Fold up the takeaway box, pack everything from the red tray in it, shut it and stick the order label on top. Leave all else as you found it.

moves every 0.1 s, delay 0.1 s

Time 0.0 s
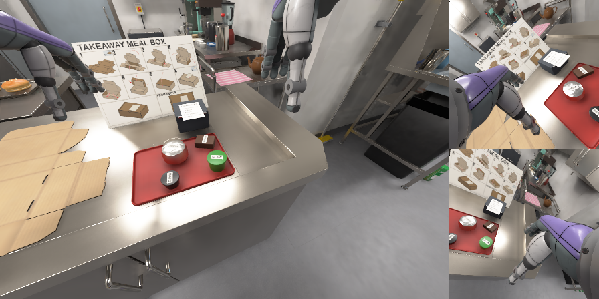C544 R520522307500600500495500600096t515488623i521606624m504606625r487607622e593495277 L427534322500600500504500400096t515512623i521394624m504394625r487393622e381525254 E497544

hold
E509499
E532495
E565491
E599485
E627481
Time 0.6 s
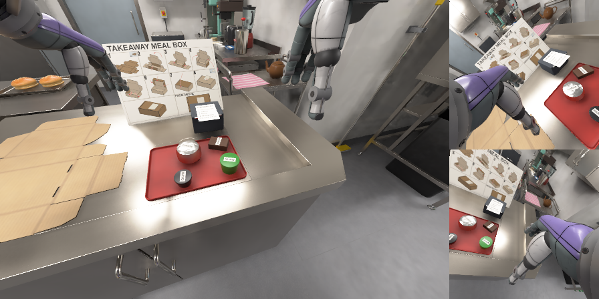C543 R531522303500600500510500599096t515488623i521606624m504606625r487607622e599495263 L442535331500600500490500401096t515512623i521394624m504394625r487393622e385526271 E505543

E643479
E646479
E634481
E610484
E575489
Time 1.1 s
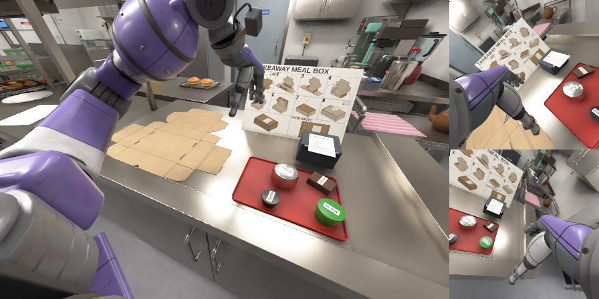C538 R569524268500600500568500574096t515488623i521606624m504606625r487607622e599497195 L514537344500600500432500427096t515512623i521394624m504394625r487393622e433528330 E542538

hold
hold
hold
hold
hold
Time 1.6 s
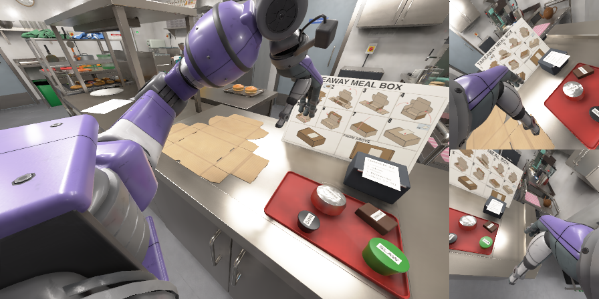C535 R577525248500600500584500553096t515488623i521606624m504606625r487607622e587498169 L544537336500600500415500447096t515512623i521394624m504394625r487393622e462528343 E557536

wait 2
B500502504
B500506515
B500512530
B501518545
B501524557
B500528566
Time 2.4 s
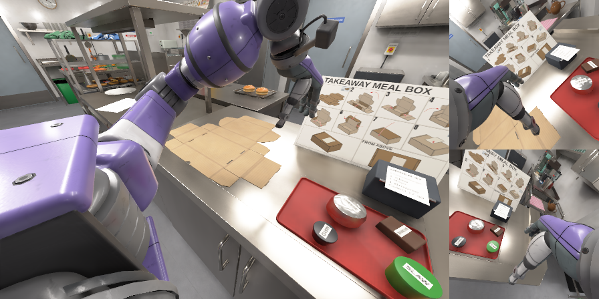C535 R577525248500600500584500554096t515488623i521606624m504606625r487607622e587498170 L544537336500600500415500447096t515512623i521394624m504394625r487393622e462528343 E557535

B500530573
B500531576
B500531578
B499530573
B499527566
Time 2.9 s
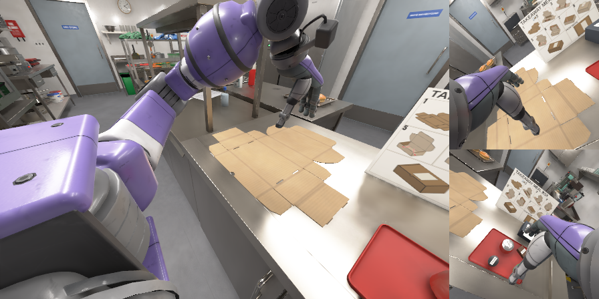C535 R577525248500600500584500553096t515488623i521606624m504606625r487607622e587498169 L544537336500600500415500447096t515512623i521394624m504394625r487393622e462528343 E557536

B500524557
B501518545
B501512530
B500506515
hold
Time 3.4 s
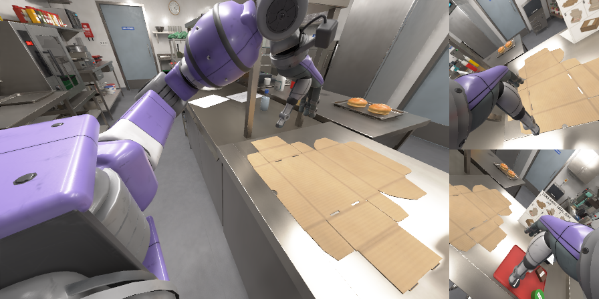C536 R577525248500600499585500553096t515488623i521606624m504606625r487607622e587498169 L544538336500600500415500447096t515512623i521394624m504394625r487393622e462528342 E557536

hold
hold
hold
hold
hold
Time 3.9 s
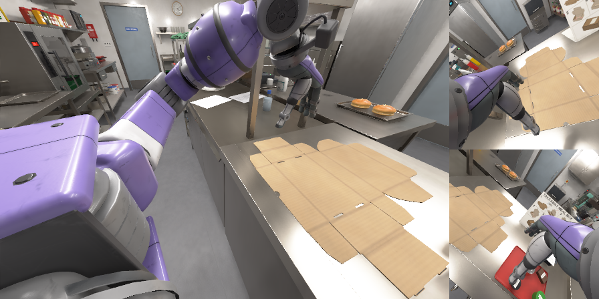C535 R577525248500600500584500553096t515488623i521606624m504606625r487607622e587498169 L544537336500600500415500447096t515512623i521394624m504394625r487393622e462528343 E557536

hold
E499500
E486500
E459500
E424500
E393500
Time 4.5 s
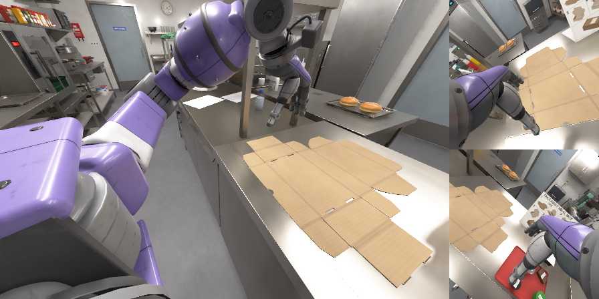C535 R575525254500600500580500560096t515488623i521606624m504606625r487607622e592498177 L535537339500600500420500440096t515512623i521394624m504394625r487393622e453528340 E553536

E374500
E373500
E390500
E422500
hold
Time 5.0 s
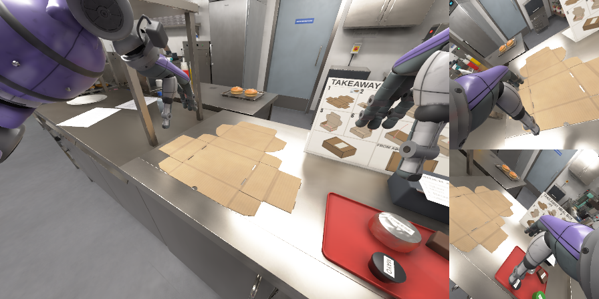C535 R547525292500600500532500595096t515488623i521606624m504606625r487607622e604498238 L466537340500600500468500405096t515512623i521394624m504394625r487393622e398528294 E519536

hold
hold
hold
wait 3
Rm500498500
Ri498500500m500481499r500489501
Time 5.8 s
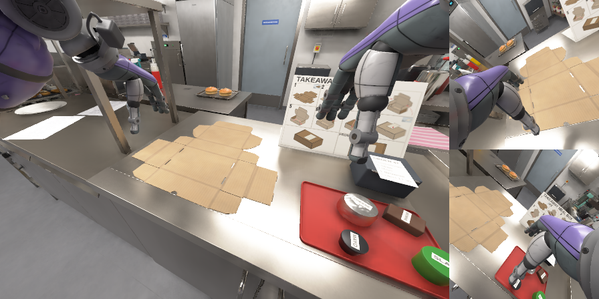C535 R540525297500600500522500597096t515488623i521606624m504606625r487607622e603498249 L455537336500600500478500403096t515512623i521394624m504394625r487393622e392528283 E513536

Ri496500500m500456485r500458494
Ri495500500m502445462r502437467
Rm502460457r503451448
Ri498500500m502484470r502479458
Rr501497480
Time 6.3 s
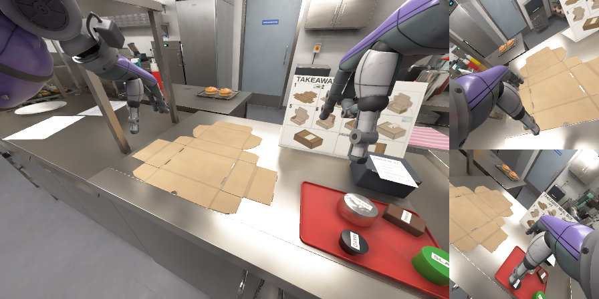C535 R540525297500600500522500597072t515488623i516604624m506545585r490540580e603498249 L455537336500600500478500403096t515512623i521394624m504394625r487393622e392528283 E513536

Rm500499494r500499493
Rm500500496r500500495
Rm500500497 Lt500501499i500498499
Lt500508497i500491496m500495498r500498499
Lt499515492i500485492m500486492r500491495
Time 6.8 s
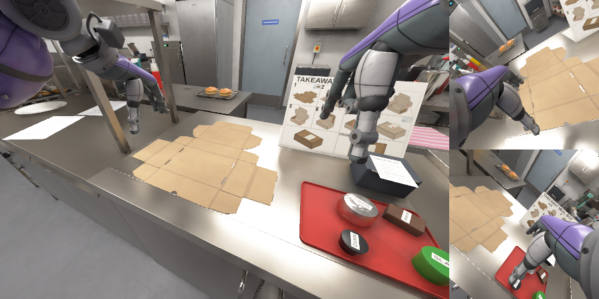C535 R540525297500600500522500597072t515488623i515606624m506544575r490540566e603498249 L455537336500600500478500403096t515512623i521394624m504394625r487393622e392528283 E513536

Lt501520487i500480486m500484489r500485490
Lt501516487i500482486m500485489r500483488
Lt500510491i500489489m500491492r500489492
Lm500492493r500492494
Lt499501498r500495495
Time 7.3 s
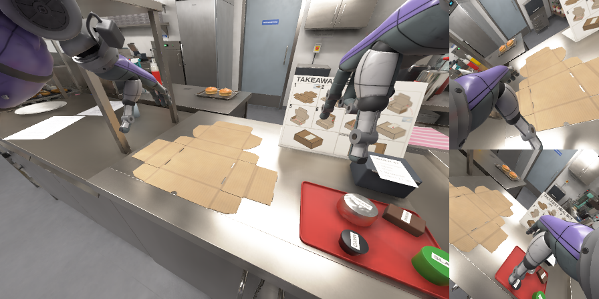C535 R540525297500600500522500597072t515488623i515606624m506544575r490540566e603498249 L455537336500600500478500403096t515536607i521371608m504373611r487374609e392528283 E513536

Lt500500499r500496496
hold
R497503499498500502500
R494507498495500504500
R489512496492500507500e499502503
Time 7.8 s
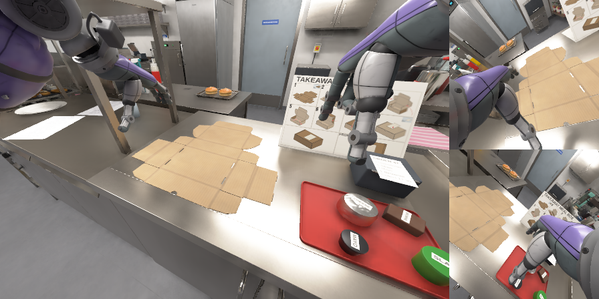C535 R539526297498600498522502597072t515488623i515606624m506544575r490540566e603498249 L455537336500600500478500403096t515536606i521370607m504369608r487369604e392528283 E513536

R485515494489500510500e500502502
R481518491486500513500e499504504
R477519489483501516500e500507506
R472519487479503519500e499508508
R468518484476505522500e499509508
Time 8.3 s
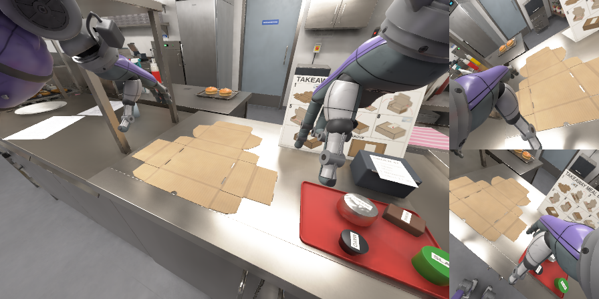C535 R529534291477594475520530593072t515488623i515606624m506544575r490540566e603500251 L455537336500600500478500403096t515536606i521370607m504369608r487369604e391528283 E513536

R465514483473508524500e499510508
R463509483470511525500e499511509
R461502486465514527500e499511509
R460495491462518528500e499514510
R462489500460522528500e499516510
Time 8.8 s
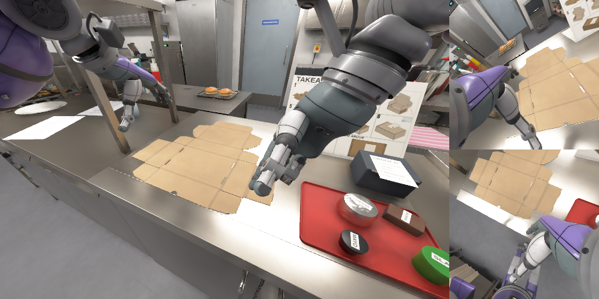C535 R508537282435551444510579561072t515488623i515606624m506544575r490540566e602505256 L455537336500600500478500403096t515536606i521370607m504369608r487369604e392528283 E513536

R465485510456526528500e499517510
R469483523453529526500e498516510
R475484538450532525500e498518510
R482489553448534523500e498520510
R492495564448536521500e499520508
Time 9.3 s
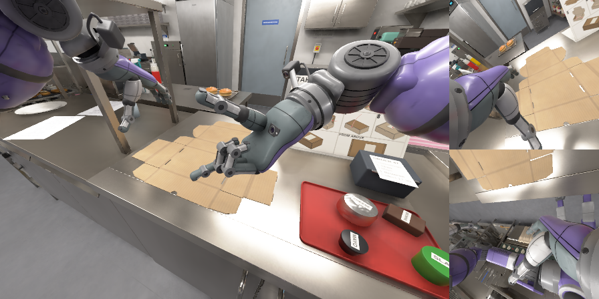C535 R492527292407482469482598494072t515488623i515606624m506544575r490540566e600513261 L455538336500600500478500403096t515536606i521370607m504369608r487369604e391528283 E513536

R500500573447538520500e498517507
R509501580447540520500e498515506
R519501583448540520500e498514505
R528502582449540521500e498511505
R535509573449539521500e498508505
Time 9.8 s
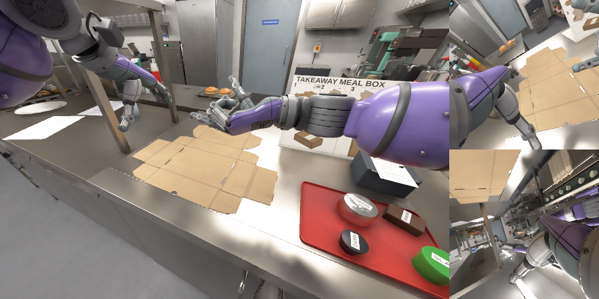C535 R495525337435465567425544450072t515488623i515606624m506544575r490540566e599521265 L455537336500600500478500403096t515536606i521370607m504369608r487369604e392528283 E513536

R538518562449537520500
R539527547449534520500
R537533533450530519500e498508503
R534539519451527519500e499507502
R530541507453525518500e499508502
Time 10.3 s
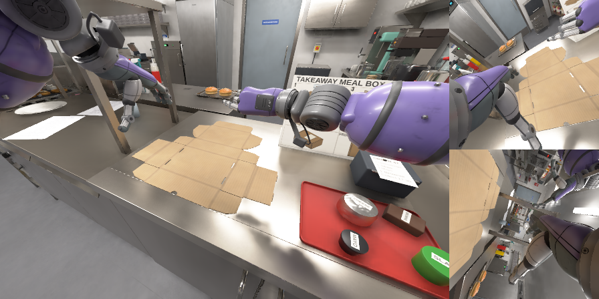C535 R516540364489531594402484494072t515488623i515606624m506544575r490540566e597525268 L455538336500600500478500403096t515536606i521370607m504369608r487369604e392529283 E513536

R527541497455523517500e501512501
R522535490459519515500e501509500
R518532484462516513500e501508500
R513524481466514512500
R509522480470511510500
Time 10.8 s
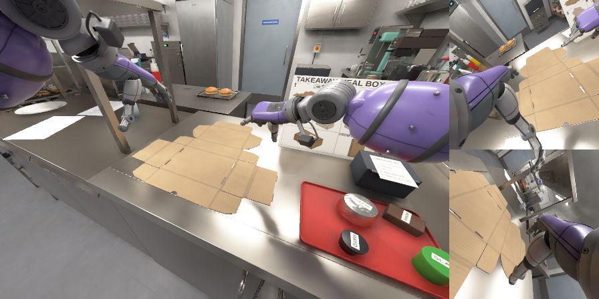C535 R528561358498587549416472546072t515488623i515606624m506544575r490540566e598529268 L455537336500600500478500403096t515536606i521370607m504369608r487369604e392528283 E513536

R506515481475508509500
R504511482479506507500
R502507486484505506500
R501504490489503504500
R501502495494502502500
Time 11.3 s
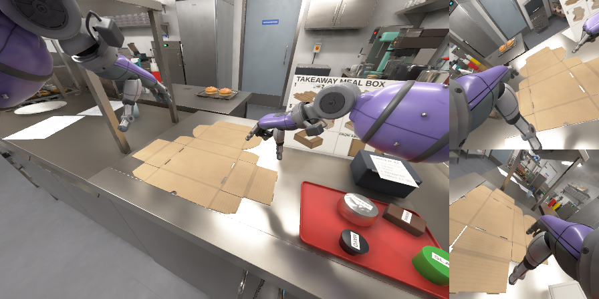C535 R530568348489598514426482565072t515488623i515606624m506544575r490540566e598530267 L455537336500600500478500403096t515536606i521370607m504369608r487369604e392528283 E513536

R500501498
R500500500499500500500
hold
R500500500
R501503503t500503501i500497501 L505502501500501500500t500497503i500504503m500504503r500503503
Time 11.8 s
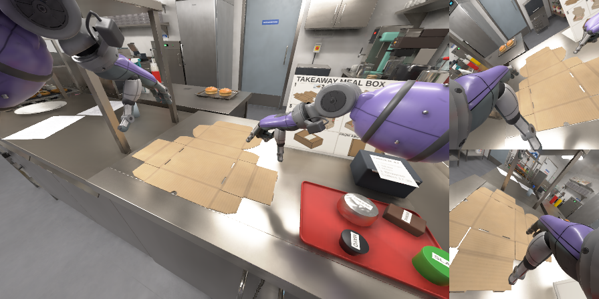C535 R530568346488599510427484566072t515488623i515606624m506544575r490540566e598530267 L455537336500600500478500403096t515536606i521370607m504369608r487369604e392528283 E513536

R505511516t500508502i500492502 L523508505502507499500t500495505i500506505m500505505r500505505
R509520529t500511501i500489501 L542516510505513498500m500505504
R509527534500499500500t500512500i500488499 L552520513506516497500t500497503m500503503r500503503
R504531531501497500500t500509498i500489494 L554520513506516497500t500499501i500502501m500501501
R495535524501494499500t500509493i500488486 L554519511505516497500t500492504i500506503m500503501e523510520
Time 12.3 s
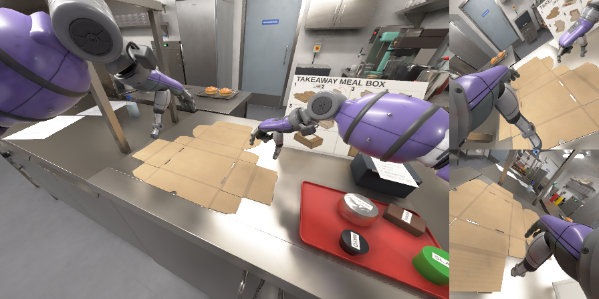C536 R533577357488599510426485566051t515501624i515591625m506544575r490540566e593535272 L472543340503600506461507408096t515531611i521376612m504375613r487374610e397531289 E513536

R488534517501493499500t500511485i500489484 L553519511506515497500t500499500i500501500m500501500
R490522509501495500500t501510484i500497492 L552520512506516497500t500496502i500503501m500503501
R496510504t500504491i501498495 L548520512506517497500t500503499i500497499m500499500
Rt499501499i500499500 L525516512504518499500t500501500i500499500m500499500
Rt499504500i500495498m500500498r500500499 L502513512503519501500t500496503i500503502m500501501
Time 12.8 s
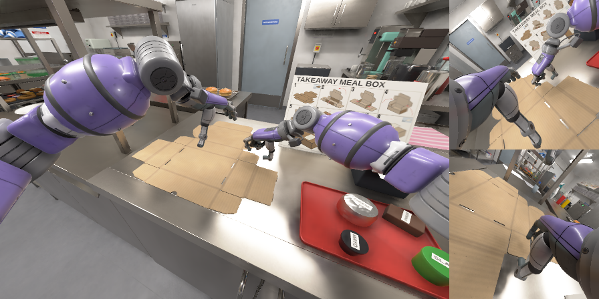C535 R530588364487599510421484559031t516515608i516578608m506544575r490540566e583544278 L497553346510599513437516424096t515528613i521378613m504377613r487375610e410538299 E513536

Rt500502498i500499499m500500499r500501500 L487511512503519503500t500502499i500499499m500499500
Rt500504499i500497499m500500499r500500499 L485511512503520503500m500499500
Rt501499499i500502500m500500501r500500501 L487511512502520503500
L487511512502520503500
L486511512502520504500
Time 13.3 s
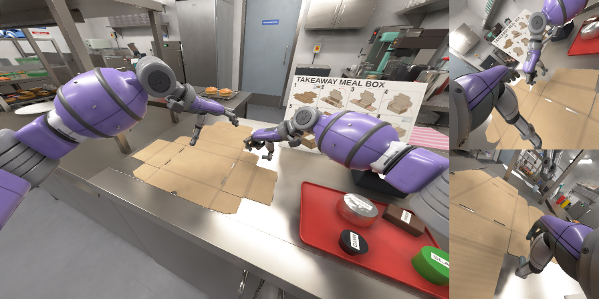C535 R530588364488599510421484559028t516517607i516576607m506544574r490540566e583544278 L492559352510599514414515451096t515530612i521377612m504376614r487375610e408542298 E513536

L486510512502520504500
L486511511502520504500
L487511511503519504500
L487511511503519504500e509499506
L487511512502520504500e512499507
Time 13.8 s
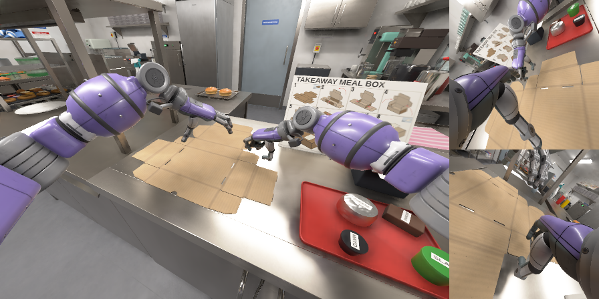C535 R530588364488599510421484559029t516516607i516578608m506544574r490540566e583544278 L485565358508599515402510484096t515530612i521377612m504376614r487375610e411544299 E513536

L486511512502521504500e514498508
L487512512502520504500
L488513511502518504500
L489520509502516503500
L493536506501510502500
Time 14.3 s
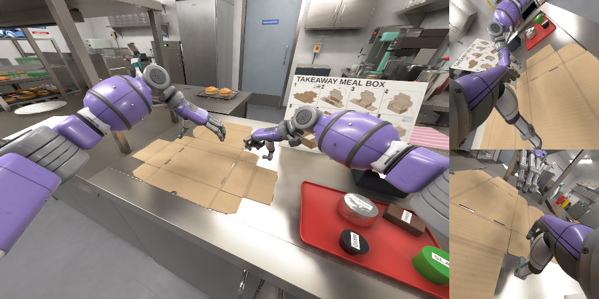C535 R530588364488599510421484559029t516516607i516578608m506544574r490540566e583544278 L478571364507599515402504519096t515530612i521377612m504376614r487375610e418543303 E513536

L498545502
L500533500
hold
L500500500
hold
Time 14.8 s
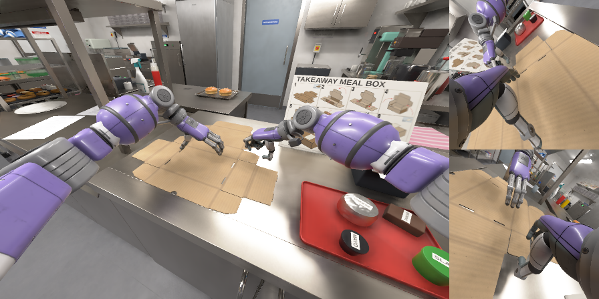C535 R530588364488599510421484559029t516516607i516578608m506544574r490540566e583544278 L477584365507599515403503525096t515530612i521377612m504376614r487375610e420549303 E513536

L500503500
L500511500
L500520500
L501525500
L501523500
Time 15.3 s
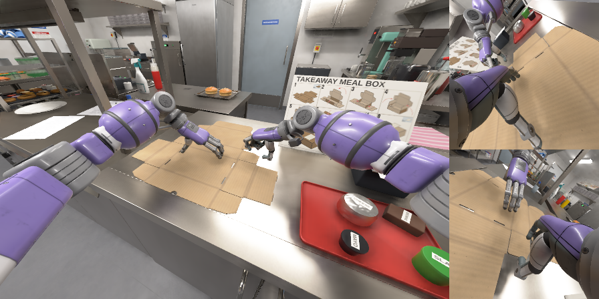C535 R530588364488599510421484559029t516516607i516578608m506544574r490540566e583544278 L477590365507599515403503525096t515530612i521377612m504376614r487375610e420551302 E513536

L501514500
R500500500 L499509500
hold
hold
R498511502 Lt501498502i500500501
R496519503
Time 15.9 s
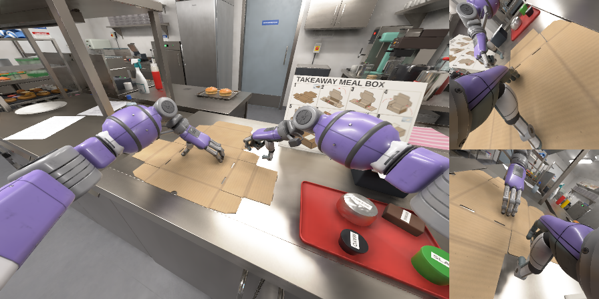C535 R530588364488599510421484559029t516516607i516578608m506544574r490540566e583544278 L478593365506598516403502524096t514532611i521376612m504375613r487375610e421553302 E513536

R492518505
R491508506 Lt501497502m500501501
R492503505 Lt501497502
R494502503 Li501500500
R496502503 Lt501496502m501501500
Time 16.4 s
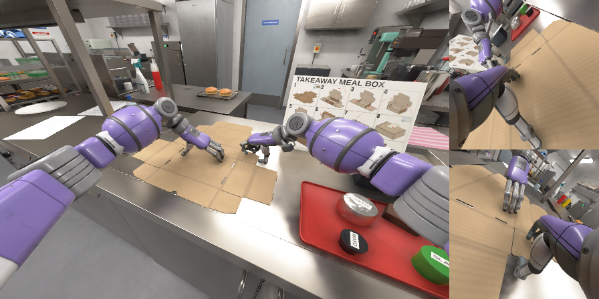C535 R527593365487599510421484559029t516516607i516578608m506544574r490540566e579547280 L478593365506598517403502525096t515532611i521376612m504375613r487375610e421553302 E513536

R497502502t500501499
R497500502t499502499 Lt502496503
R498498501 Lt502495503m501501501
R498494501503500504500 Li500501500
R499491501506500509500
